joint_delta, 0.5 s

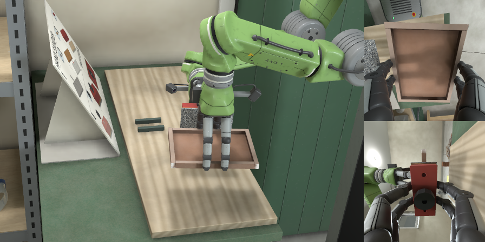R joints -2 -11 23 69 119 -93 109, 462 62 158, 18 98 -1, 0 -1 -100, 39, tips 18 -27 145, 18 28 146, -18 28 146, -18 -27 145. L joints 0 -20 80 48 126 140 26, 491 200 165, 0 0 -100, 17 99 0, 126, tips 19 74 146, 18 -71 147, -18 -71 147, -18 73 146. Torso joints 827. Base. Camera 849 1221 870, -23 -82 -52, -97 24 6

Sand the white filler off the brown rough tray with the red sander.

R514732429290517479458485t500534484i500453474m500451473r500546475 L500497502502499501499488t500463505i499564498m499563498r499425496 B500500500
